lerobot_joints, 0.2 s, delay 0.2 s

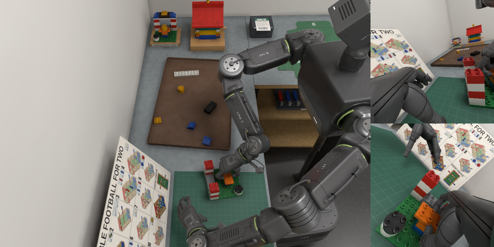R joints 85 -1 -112 100 44 -81 115, 435 113 40, 1 4 -100, 100 0 1, 15, tips 15 20 89, 17 58 90, 6 38 52, -9 36 47, -18 35 42. L joints 88 35 -139 47 -162 -69 -85, 576 228 66, -28 -51 -81, -56 78 -30, 81, tips 13 10 103, 18 -89 104, 3 -90 105, -11 -90 102, -24 -88 86. Torso joints 679. Base. Camera 626 634 1093, -5 -61 -79, -99 14 -5
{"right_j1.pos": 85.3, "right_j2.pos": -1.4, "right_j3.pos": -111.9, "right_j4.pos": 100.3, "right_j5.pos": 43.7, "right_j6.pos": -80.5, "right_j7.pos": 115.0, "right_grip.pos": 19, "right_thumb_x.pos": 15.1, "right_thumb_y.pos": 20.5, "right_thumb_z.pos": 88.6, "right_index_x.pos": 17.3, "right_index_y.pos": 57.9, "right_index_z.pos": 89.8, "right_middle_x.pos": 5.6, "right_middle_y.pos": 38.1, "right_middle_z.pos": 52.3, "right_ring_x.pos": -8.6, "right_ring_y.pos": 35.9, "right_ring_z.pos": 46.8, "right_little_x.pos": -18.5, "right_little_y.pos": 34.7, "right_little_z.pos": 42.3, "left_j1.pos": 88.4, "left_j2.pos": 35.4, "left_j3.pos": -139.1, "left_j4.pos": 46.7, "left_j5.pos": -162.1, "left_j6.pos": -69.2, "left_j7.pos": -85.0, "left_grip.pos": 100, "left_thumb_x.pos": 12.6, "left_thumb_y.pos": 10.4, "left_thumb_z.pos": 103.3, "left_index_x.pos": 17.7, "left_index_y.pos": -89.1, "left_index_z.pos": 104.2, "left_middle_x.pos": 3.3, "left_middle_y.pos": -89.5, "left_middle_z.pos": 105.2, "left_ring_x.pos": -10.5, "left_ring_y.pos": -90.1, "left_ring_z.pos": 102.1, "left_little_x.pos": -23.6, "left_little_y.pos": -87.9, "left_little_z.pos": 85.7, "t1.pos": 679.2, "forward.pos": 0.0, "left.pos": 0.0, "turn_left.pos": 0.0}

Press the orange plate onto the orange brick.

{"right_j1.pos": 86.5, "right_j2.pos": -1.2, "right_j3.pos": -110.7, "right_j4.pos": 101.3, "right_j5.pos": 45.2, "right_j6.pos": -81.6, "right_j7.pos": 114.3, "right_grip.pos": 22, "right_thumb_x.pos": 15.2, "right_thumb_y.pos": 18.0, "right_thumb_z.pos": 89.2, "right_index_x.pos": 17.1, "right_index_y.pos": 58.9, "right_index_z.pos": 90.6, "right_middle_x.pos": 5.6, "right_middle_y.pos": 38.1, "right_middle_z.pos": 52.2, "right_ring_x.pos": -8.9, "right_ring_y.pos": 35.3, "right_ring_z.pos": 47.3, "right_little_x.pos": -18.2, "right_little_y.pos": 34.7, "right_little_z.pos": 42.2, "left_j1.pos": 88.7, "left_j2.pos": 35.6, "left_j3.pos": -139.2, "left_j4.pos": 47.3, "left_j5.pos": -162.1, "left_j6.pos": -68.9, "left_j7.pos": -85.0, "left_grip.pos": 100, "left_thumb_x.pos": 12.7, "left_thumb_y.pos": 10.4, "left_thumb_z.pos": 103.3, "left_index_x.pos": 17.7, "left_index_y.pos": -89.0, "left_index_z.pos": 104.3, "left_middle_x.pos": 3.3, "left_middle_y.pos": -89.5, "left_middle_z.pos": 105.2, "left_ring_x.pos": -10.5, "left_ring_y.pos": -90.1, "left_ring_z.pos": 102.1, "left_little_x.pos": -23.7, "left_little_y.pos": -87.9, "left_little_z.pos": 85.7, "t1.pos": 678.9, "forward.pos": 0.1, "left.pos": 0.1, "turn_left.pos": 0.0}
